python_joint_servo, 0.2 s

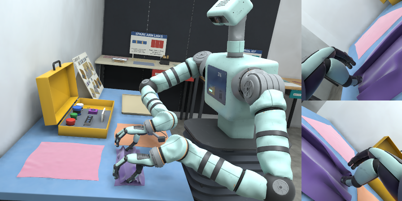R joints 70 18 -88 103 42 -124 149, 471 36 22, 44 -3 -90, 90 -6 44, 30, tips 13 18 104, 17 60 105, 4 61 105. L joints 7 42 -20 123 15 -60 62, 484 250 22, 43 -3 -90, -90 6 -43, 30, tips 13 -19 104, 18 -60 105, 4 -61 105. Torso joints 224. Base. Camera 566 955 488, -19 -94 -28, -98 17 11
right.servo_j([1.217, 0.318, -1.535, 1.793, 0.727, -2.157, 2.592])
right.gripper.move(0.030)
right.move_thumb(0.013, 0.018, 0.104)
right.move_index(0.017, 0.060, 0.105)
right.move_middle(0.004, 0.061, 0.105)
left.servo_j([0.129, 0.740, -0.349, 2.148, 0.258, -1.039, 1.080])
left.gripper.move(0.030)
left.move_thumb(0.013, -0.019, 0.104)
left.move_index(0.018, -0.060, 0.105)
left.move_middle(0.004, -0.061, 0.105)
torso.move(0.224)
base.move(0.000, 0.000, 0.000)

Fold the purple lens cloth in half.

right.servo_j([1.226, 0.323, -1.527, 1.810, 0.751, -2.166, 2.600])
right.gripper.move(0.037)
right.move_thumb(0.013, 0.011, 0.105)
right.move_middle(0.003, 0.062, 0.105)
left.servo_j([0.141, 0.750, -0.344, 2.162, 0.305, -1.080, 1.082])
left.gripper.move(0.038)
left.move_thumb(0.012, -0.010, 0.105)
left.move_index(0.018, -0.061, 0.106)
left.move_middle(0.003, -0.061, 0.105)
